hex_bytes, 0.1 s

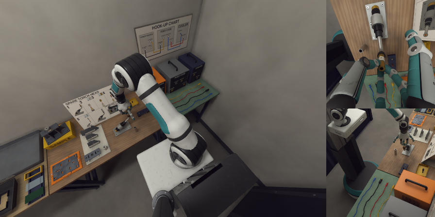R -300 786 496, 0 100 0, 50 0 87, 8, tips 0 -13 146, 89 -29 145, 7 11 146, -6 8 146, -89 -29 145. Base. Camera 1006, 0 83 56, 100 0 0

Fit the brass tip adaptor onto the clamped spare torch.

7F77F68007F97FFA7AFFF800800800800800800800800800800800800800800800800800800
